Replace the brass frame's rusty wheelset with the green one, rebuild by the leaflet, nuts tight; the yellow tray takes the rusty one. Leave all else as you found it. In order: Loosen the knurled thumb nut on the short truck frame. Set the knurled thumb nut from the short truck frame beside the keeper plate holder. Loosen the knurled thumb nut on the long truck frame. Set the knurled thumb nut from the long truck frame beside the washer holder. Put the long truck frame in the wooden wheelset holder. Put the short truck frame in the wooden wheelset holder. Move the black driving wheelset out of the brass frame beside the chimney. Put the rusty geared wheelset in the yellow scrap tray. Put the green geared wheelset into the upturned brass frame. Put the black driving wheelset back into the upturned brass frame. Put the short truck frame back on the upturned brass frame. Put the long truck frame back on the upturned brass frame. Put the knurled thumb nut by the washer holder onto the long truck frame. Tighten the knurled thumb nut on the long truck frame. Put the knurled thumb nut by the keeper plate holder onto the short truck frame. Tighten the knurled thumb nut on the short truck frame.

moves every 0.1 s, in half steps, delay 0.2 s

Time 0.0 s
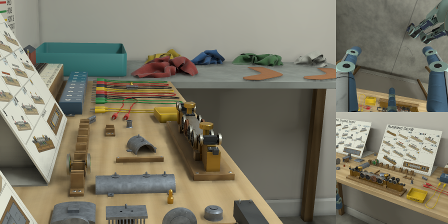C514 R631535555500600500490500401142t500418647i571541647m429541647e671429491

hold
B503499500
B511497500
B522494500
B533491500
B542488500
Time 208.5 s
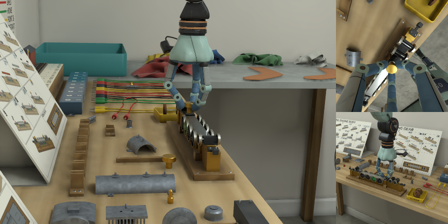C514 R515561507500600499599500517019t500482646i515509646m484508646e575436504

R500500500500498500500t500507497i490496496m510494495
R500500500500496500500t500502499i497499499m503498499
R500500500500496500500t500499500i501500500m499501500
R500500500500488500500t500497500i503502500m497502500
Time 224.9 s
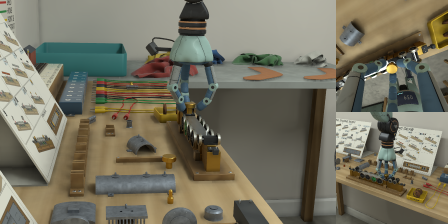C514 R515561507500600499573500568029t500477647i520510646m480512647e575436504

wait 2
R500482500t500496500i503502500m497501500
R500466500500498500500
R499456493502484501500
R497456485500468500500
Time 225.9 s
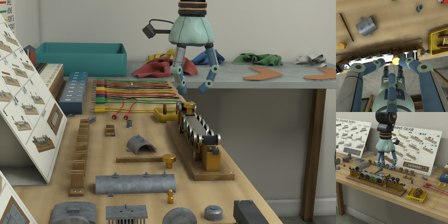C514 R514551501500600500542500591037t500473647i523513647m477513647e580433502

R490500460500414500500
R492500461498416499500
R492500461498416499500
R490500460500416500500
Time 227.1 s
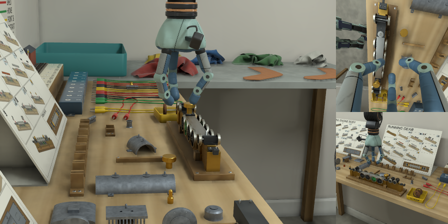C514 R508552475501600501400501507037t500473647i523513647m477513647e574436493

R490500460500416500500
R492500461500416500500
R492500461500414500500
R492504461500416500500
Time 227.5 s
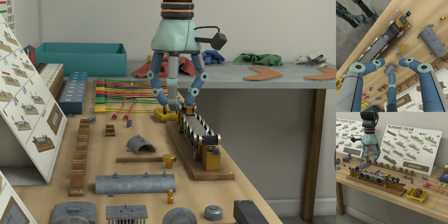C514 R506552467501600501416501446037t500473647i523513647m477513647e572438490

R493516464500424500500
R494532469498434499500
R495554481498456499500
R498572492499482502500
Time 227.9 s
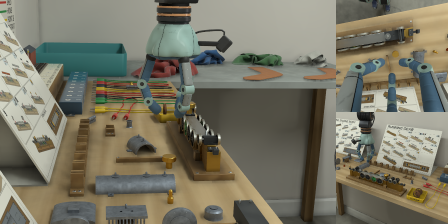C514 R504555459501600501460501408037t500473647i523513647m477513647e568441486

R499564497
R500544500
R502522501500500500500
R502508501
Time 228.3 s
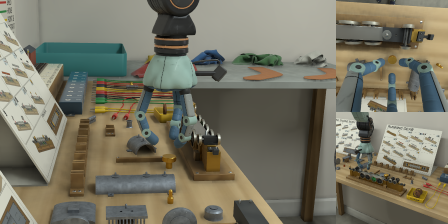C514 R504568458500600501468501405037t500473647i523513647m477513647e562447483

hold
hold
R500508500
R500516500
R500520500
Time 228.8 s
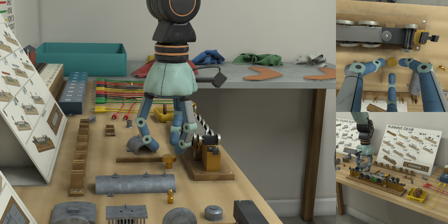C514 R504569458500600501468501405037t500473647i523513647m477513647e561447483

R500522500
R500520500
R500516500
R500510500
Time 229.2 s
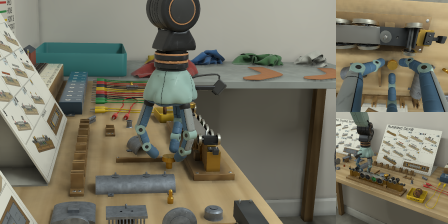C514 R504574458500600501468501405037t500473647i523513647m477513647e559449482

hold
hold
Rt500506500i495497500m505497500
hold
Rt500506500
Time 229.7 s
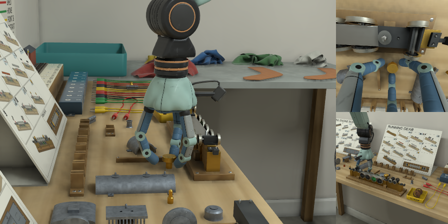C514 R504576458500600501468501405037t500473647i523513647m477513647e559450482

Rt500506500i495497500m505497500
Rt500506500i495497500m505497500
Rt500506500i495497500m505497500
Rt500503499i497498499m503498499
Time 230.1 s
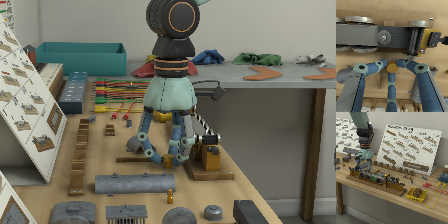C514 R504576458500600501468501405023t500481647i517510647m483510647e559450482

Rt500506496i492495495m508495495
Rt500510494i487492492m513493492
Rt500512494i485491492m515492492
Ri486492493m514493493
hold
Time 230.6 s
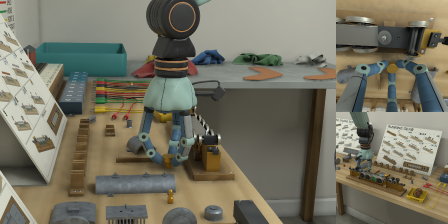C514 R504576458500600501468501405019t500483646i516509646m485509646e559450482

Rm513492493
Ri486492492
hold
R500498500
R500482500
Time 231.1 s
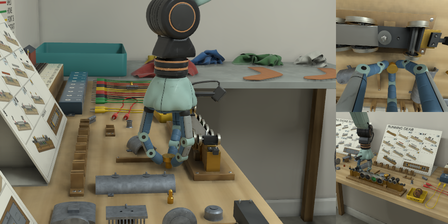C514 R504576458500600501468501405019t500483646i516509646m485509646e559450482

R501460498
R501432498
R502412501500498500500
R505410503500482500500
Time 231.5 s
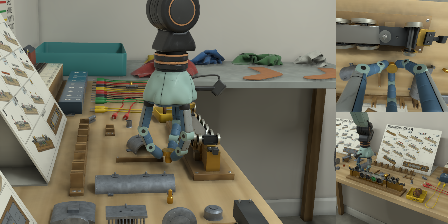C514 R504570458500600501468501405019t500483646i515509646m485509646e563446483

R511420504501460498500
R518454505501438498500
R522486505498420499500
R523500508498414499500
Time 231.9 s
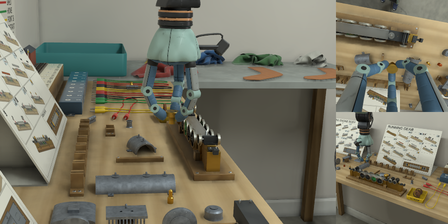C514 R506552458500600501489501401019t500483646i515509646m484509646e572439487

R525500509500412500500
R525500509501412498500
R526500507501412498500
R523500508500410500500
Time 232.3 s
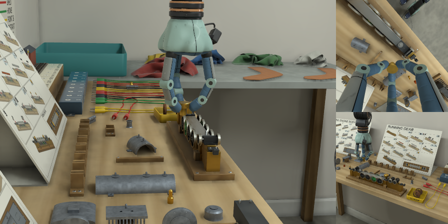C514 R511551460500600500551500414019t500483646i515509646m484509646e575436488

R525500509500412500500
R525500509500412500500
R524500506500414500500
R521506507500426500500
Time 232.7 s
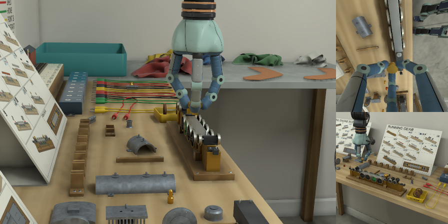C514 R517551462500600501593500464019t500483646i515509646m484509646e579434490

R518514505500440500500i487491493m514493493
R510526503500466500500
R503536502500486500500
R500524500
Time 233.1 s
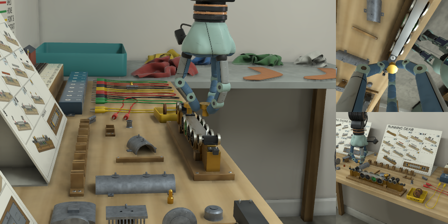C514 R521553463500600500599500514019t500483646i515509646m485509646e580434490

hold
R500500500
hold
hold
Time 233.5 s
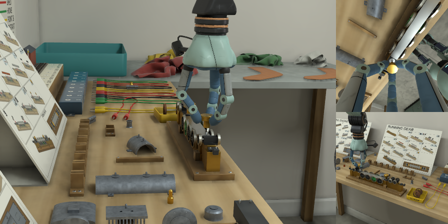C514 R521558463500600500599500517019t500483646i516509646m485509646e578435489

R497502501
R497506501
R500508500
R500508500
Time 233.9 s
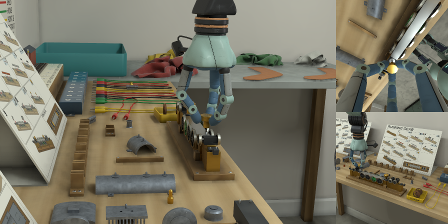C514 R521558463500600500599500517019t500483646i516509646m485509646e578435489

R500508500
R500506500
R500506500
R500506500
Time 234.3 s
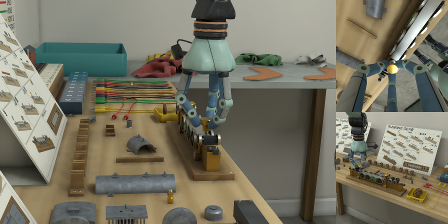C514 R521560463500600500599500517019t500483646i516509646m485509646e577436489

R500504500
hold
R499500502
hold
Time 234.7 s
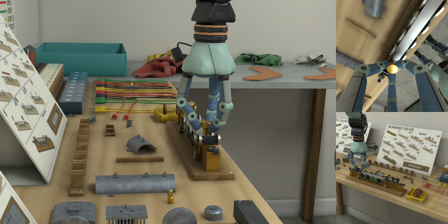C514 R521561463500600500599500517019t500483646i516509646m485509646e576436489

hold
R499500502500510500500
R499500502500524500500
R500500500500544500500t500510495i486492492m514492492
R500500500500562500500
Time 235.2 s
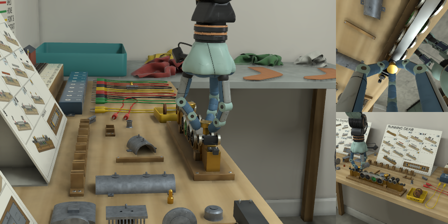C514 R521561463500600500600500509019t500483646i516509646m485509646e576436489

R499500502500584500500
R500500500500600500500
R500500500500608500500
R500500500500610500500
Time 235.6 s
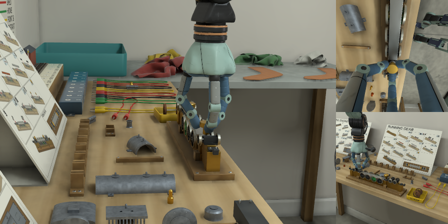C514 R521561463500600500587500450019t500483646i516509646m485509646e576436489

R500500500500612500500i485493493m513491493
R500500500500610500500
R500500500500610500500
R500500500500608500500
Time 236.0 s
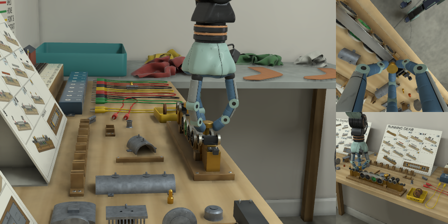C514 R521561463500600501521500402019t500483646i516509646m485509646e576436489

R500500500500610500500
R500500500500610500500
R500500500500612500500
R498500499500612500500
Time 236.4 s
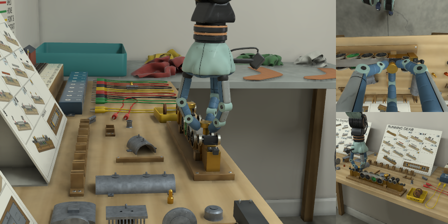C514 R521561463500600501442501418019t500483646i516509646m485509646e576436489

R498500499500610500500
R500500500500612500500
R500500500500612500500
R500500500500610500500
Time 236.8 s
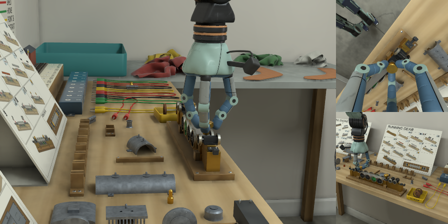C514 R521561463501600500401501488019t500483646i516509646m485508646e576436489

R500500500500612500500
R498500499500612500500
R498502499502612501500
R500502500502610501500
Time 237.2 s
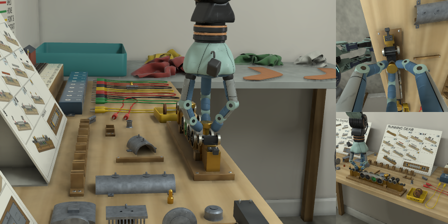C514 R521561463501600500425501566019t500483646i515509646m484508646e576436489

R500500500500610500500
R500500500500610500500
R500502500500612500500
R500502500500612500500
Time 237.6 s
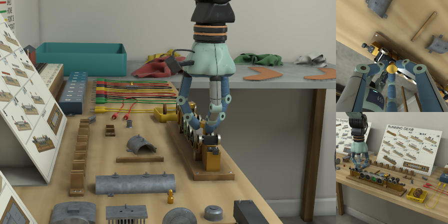C514 R521561463501600500498500600019t500483646i515509646m484508646e576436489

R500500500500608500500
R500500500502600501500
R500502500502566501500
R500502500500524500500
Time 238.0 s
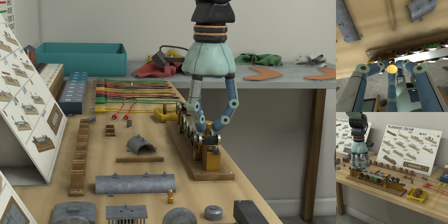C514 R521561463500600500571500570019t500483646i515509646m484508646e576436489

hold
hold
Rt500506498i493496497m507496497
R500500500500498500500t500499500i499500500m501500500
R500502500500496500500t500498500i502501500m498501500
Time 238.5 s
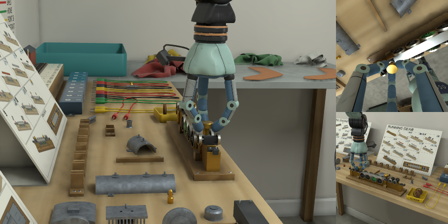C514 R521561463500600500578500563019t500483646i515509646m484508646e576436489

R500502500500488500500t500496500i503502500m497502500
R500500500500450500500t500496500i503502500m497502500
R500500500500412500500
R500500500500396500500i502501500m498501500
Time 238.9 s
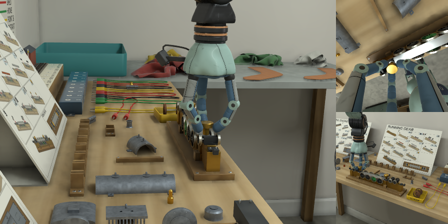C514 R521561463500600500566500575026t500479647i518511647m482510647e576436489

R500500500500390500500m499501500
R500498500500390500500
R499498502500392500500
R499500502500390500500t500499500
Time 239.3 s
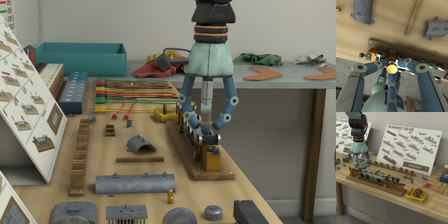C514 R521561463500600500491500600029t500477647i520512647m480511647e576436489

R500500500500390500500
R500500500500388500500
R500500500500390500500
R500500500501392498500
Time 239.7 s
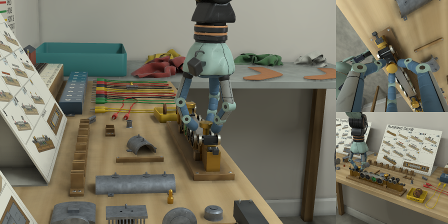C514 R521561463500600500420500560030t500476647i520512647m480511647e576436489

R500500500501388498500
R498500499498392499500
R500500500498392499500
R500500500500390500500
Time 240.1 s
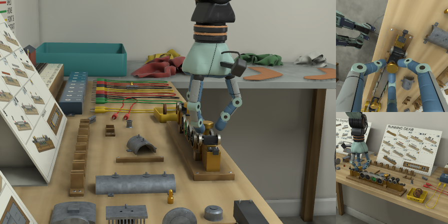C514 R521561463501600500402501482030t500476647i520512647m480511647e576436489

R500500500500390500500
R500500500500388500500
R500500500500388500500
R500500500500390500500
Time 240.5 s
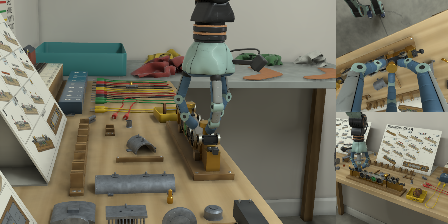C514 R521561463501600500448500415030t500476647i520512647m480511647e576436489

R500500500500392500500
R500500500500392500500
R500500500500392500500
R500500500500390500500
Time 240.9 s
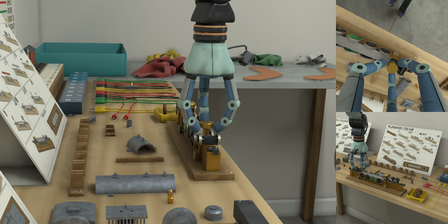C514 R521561463500600500527500404030t500476647i520512647m480511647e576436489

R500500500500390500500
R500500500500390500500
R500500500500390500500
R500500500500392500500
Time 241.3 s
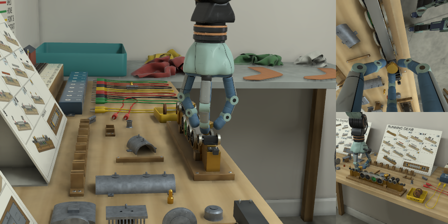C514 R521561463500600500590500456030t500476647i520512647m480511647e576436489

R500500500500400500500
R500500500500436500500
hold
hold
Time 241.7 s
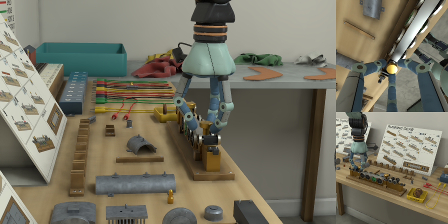C514 R521561463500600501597500523030t500476647i520512647m480511647e576436488

hold
Rt500505500i495497500m505498500
R500500500500502500500
R500500500500504500500t500505500m505497500
R500500500500512500500t500505500i495497500m502498500
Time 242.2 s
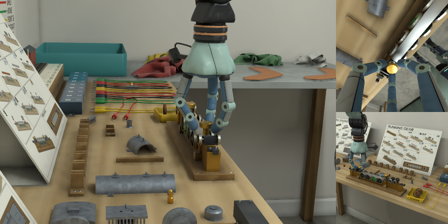C514 R521561463500600501597500523024t500480647i517510647m483510647e576436488

R500500500500550500500t500505500i499500500m500499500
R500500500500588500500t500504498i494497497m506496497
R500500500500606500500t500507496i488494494m512493494
R500500500499608502500t500510494i484492491m516490491
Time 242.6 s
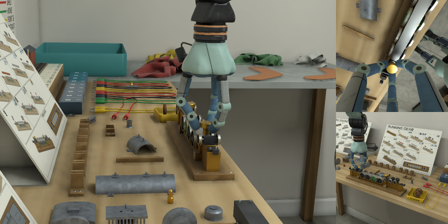C514 R521561463500600500599500487021t500482647i517509648m483510647e576436489

R500500500499610502500m515491492
R500500500500610500500
R500500500500610500500
R500500500500610500500
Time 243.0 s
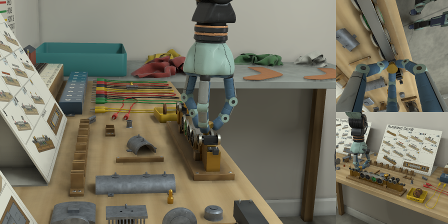C514 R521561463500600500557500418019t500483646i516508647m485509647e576436489

R500500500500610500500i485494492
R500500500500610500500
R500500500500612500500
R500500500500608500500
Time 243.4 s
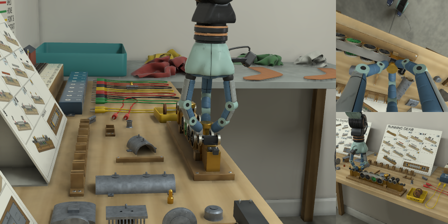C514 R521561463500600501477500403019t500483646i516508647m485509647e576436488

R500500500500608500500
R500500500500610500500
R500500500500612500500
R500500500500610500500
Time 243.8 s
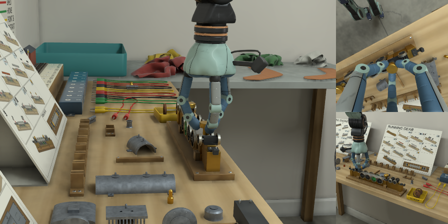C514 R521561463500600501413500451019t500483646i516508646m485509647e576436488

R500500500500608500500
R500500500500610500500
R500500500500608500500
R500500500500610500500i484495492
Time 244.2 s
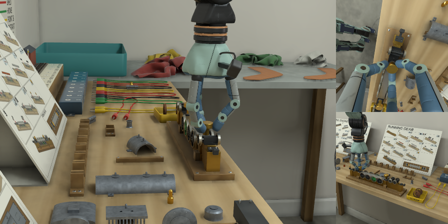C514 R521561463501600501405500531019t500483646i516508646m485509647e576436488

R500500500500610500500
R500500500500610500500
R500500500500608500500
R500500500500608500500
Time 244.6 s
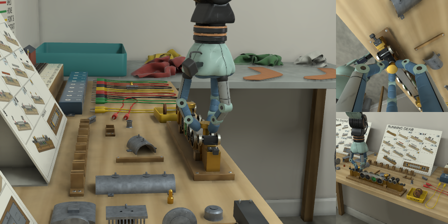C514 R521561463501600500460500591019t500483646i515509646m485509647e576436488

R500500500500612500500
R500500500500610500500
R500500500500612500500
R500500500502602501500
